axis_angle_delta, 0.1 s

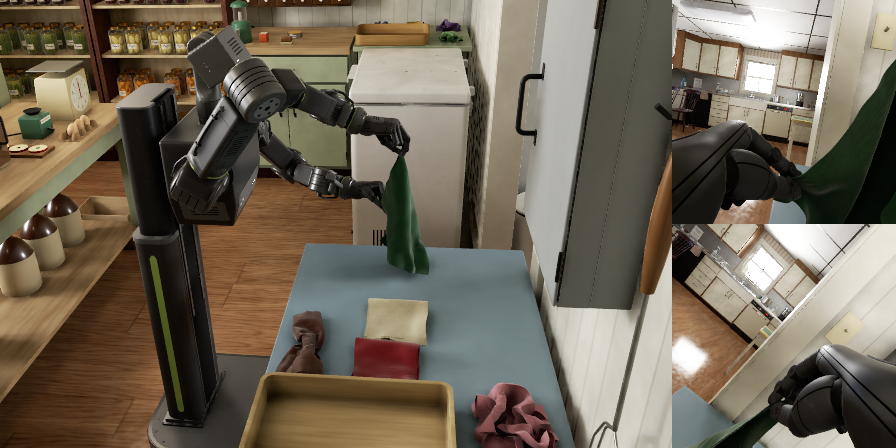R 512 -23 1096, 47 2 -88, 88 0 47, 0, tips 13 38 102, 19 45 105, 4 44 104, -8 36 47, -19 35 43. L 474 96 886, 59 -65 -48, -81 -45 -38, 0, tips 13 -34 106, 21 -42 106, 2 -39 106, -8 -36 47, -18 -35 43. Base. Camera 561 -1469 1675, -13 87 -47, 99 13 -3

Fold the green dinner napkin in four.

right position: 0.5 -2.3 0.3; rotation: 0.03 -0.08 1.00 5.6; thumb: 0.1 0.5 -0.2; index: 0.0 -0.3 -0.1; middle: 0.1 -0.1 -0.1; ring: 0.0 0.0 0.0; little: 0.1 0.0 0.0
left position: 0.8 0.2 2.1; rotation: 0.62 -0.30 -0.73 9.7; gripper: 0.0; thumb: 0.1 -1.8 -0.6; index: -0.3 0.7 -0.3; middle: 0.2 0.7 -0.4; ring: 0.0 0.1 0.1; little: 0.0 0.0 0.0
base: 0.0 0.0 0.0
